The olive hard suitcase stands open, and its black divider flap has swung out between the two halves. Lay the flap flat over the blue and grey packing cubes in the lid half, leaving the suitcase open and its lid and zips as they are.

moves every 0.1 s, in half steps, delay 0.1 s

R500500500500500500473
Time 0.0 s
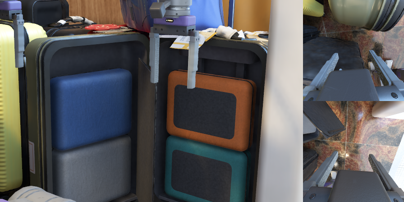C514 R511552516500600500584500446080e474439435 L414549545500600500584500446080e390423470

R511508509509500504500
R525518524523500508460
R530528539534500510463
R523534553537500510460
R510536561537500510465
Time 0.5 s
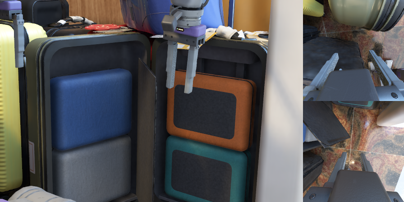C514 R515557522494598518584514447027e477440435 L414549545500600500584500446080e390423470

R499534567536500511500
R487530568536500511500
R476524566538500511500
R466516559538500511500
R461506549536500511500
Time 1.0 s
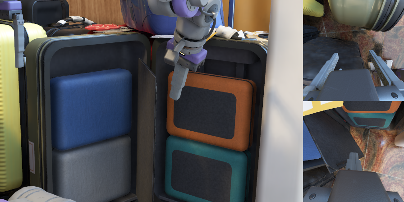C514 R513565540485586549581539456000e481449439 L414549545500600500584500446080e390423470

R469502532526500508500
R486500515514500504500
hold
hold
R480500494
